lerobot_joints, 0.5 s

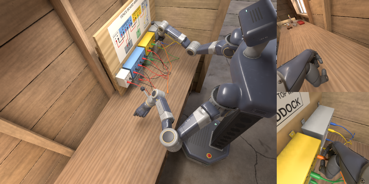R joints 23 66 -12 45 -4 -85 87, 699 -430 185, 44 27 -86, 0 -95 -30, 3, tips 16 34 106, 18 60 108, 7 45 62, -10 43 56, -22 42 51. L joints 51 76 -102 100 30 -87 139, 553 278 114, 42 -13 -90, -30 -95 0, 10, tips 18 -29 106, 17 -65 108, 7 -43 74, -10 -40 66, -21 -39 59. Torso joints 635. Base. Camera 202 652 1047, 37 -46 -81, -89 -43 -16
{"right_j1.pos": 22.6, "right_j2.pos": 66.4, "right_j3.pos": -12.3, "right_j4.pos": 45.3, "right_j5.pos": -3.7, "right_j6.pos": -85.1, "right_j7.pos": 86.9, "right_grip.pos": 3, "right_thumb_x.pos": 15.9, "right_thumb_y.pos": 34.2, "right_thumb_z.pos": 105.6, "right_index_x.pos": 18.0, "right_index_y.pos": 60.2, "right_index_z.pos": 108.4, "right_middle_x.pos": 6.7, "right_middle_y.pos": 44.8, "right_middle_z.pos": 62.5, "right_ring_x.pos": -10.0, "right_ring_y.pos": 43.2, "right_ring_z.pos": 55.8, "right_little_x.pos": -21.9, "right_little_y.pos": 41.7, "right_little_z.pos": 50.8, "left_j1.pos": 50.7, "left_j2.pos": 76.1, "left_j3.pos": -102.1, "left_j4.pos": 100.3, "left_j5.pos": 29.9, "left_j6.pos": -86.6, "left_j7.pos": 138.8, "left_grip.pos": 11, "left_thumb_x.pos": 17.8, "left_thumb_y.pos": -29.0, "left_thumb_z.pos": 106.2, "left_index_x.pos": 17.5, "left_index_y.pos": -64.9, "left_index_z.pos": 107.8, "left_middle_x.pos": 6.7, "left_middle_y.pos": -43.5, "left_middle_z.pos": 74.5, "left_ring_x.pos": -9.7, "left_ring_y.pos": -40.4, "left_ring_z.pos": 65.9, "left_little_x.pos": -20.9, "left_little_y.pos": -38.8, "left_little_z.pos": 59.4, "t1.pos": 634.8, "forward.pos": 0.0, "left.pos": 0.0, "turn_left.pos": 0.0}

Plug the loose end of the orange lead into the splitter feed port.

{"right_j1.pos": 22.7, "right_j2.pos": 66.4, "right_j3.pos": -12.3, "right_j4.pos": 45.4, "right_j5.pos": -3.7, "right_j6.pos": -85.0, "right_j7.pos": 86.9, "right_grip.pos": 11, "right_thumb_x.pos": 17.3, "right_thumb_y.pos": 29.1, "right_thumb_z.pos": 106.0, "right_index_x.pos": 16.9, "right_index_y.pos": 65.1, "right_index_z.pos": 107.9, "right_middle_x.pos": 6.7, "right_middle_y.pos": 43.7, "right_middle_z.pos": 72.4, "right_ring_x.pos": -9.9, "right_ring_y.pos": 40.7, "right_ring_z.pos": 62.7, "right_little_x.pos": -20.9, "right_little_y.pos": 39.2, "right_little_z.pos": 57.5, "left_j1.pos": 50.6, "left_j2.pos": 76.1, "left_j3.pos": -102.1, "left_j4.pos": 100.2, "left_j5.pos": 29.9, "left_j6.pos": -86.6, "left_j7.pos": 138.8, "left_grip.pos": 11, "left_thumb_x.pos": 17.7, "left_thumb_y.pos": -29.3, "left_thumb_z.pos": 105.7, "left_index_x.pos": 17.4, "left_index_y.pos": -64.7, "left_index_z.pos": 107.8, "left_middle_x.pos": 6.7, "left_middle_y.pos": -43.6, "left_middle_z.pos": 74.7, "left_ring_x.pos": -9.7, "left_ring_y.pos": -40.3, "left_ring_z.pos": 65.3, "left_little_x.pos": -20.8, "left_little_y.pos": -38.7, "left_little_z.pos": 58.5, "t1.pos": 634.8, "forward.pos": -0.1, "left.pos": 0.0, "turn_left.pos": 0.0}
